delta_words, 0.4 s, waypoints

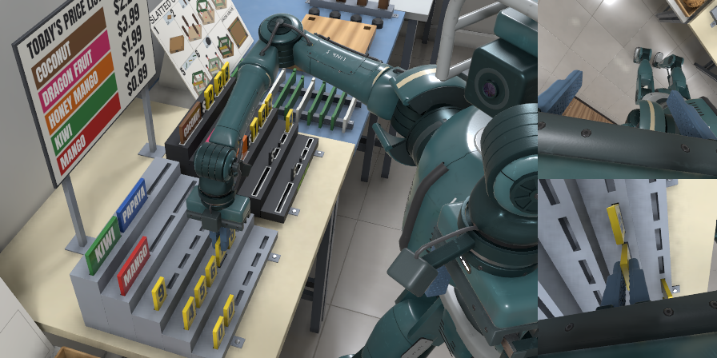R -84 919 835, 0 100 0, 95 0 -31, 7. L 182 482 327, 0 100 0, -21 0 98, 110. Base. Camera 1025, 1 67 74, 100 -1 0

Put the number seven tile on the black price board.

R right 6 up 73 away 18 tipaway 0 close 7 L right 0 B500500500
